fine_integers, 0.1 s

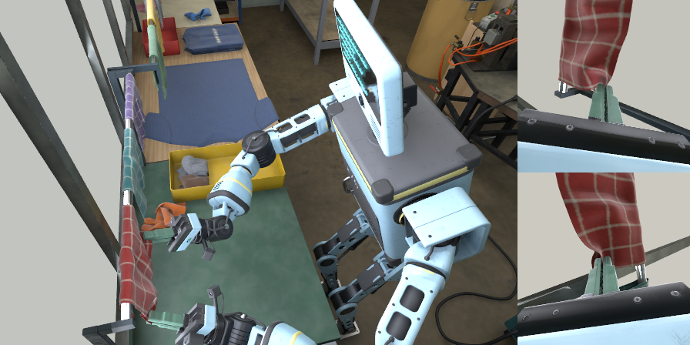R 719 85 346, 82 26 51, -52 0 85, 2. L 713 275 326, 84 -19 52, 53 2 -85, 2. Base. Camera 564 574 1086, -16 -64 -75, -97 22 2
71863,8497,34640,6113,9973,15472,179,71335,27509,32576,-6550,9410,-14946,164,0,0,0

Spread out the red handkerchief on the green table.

70061,8399,34692,6610,10310,15320,0,69559,27504,33231,-6996,9832,-14938,0,18,8,-5
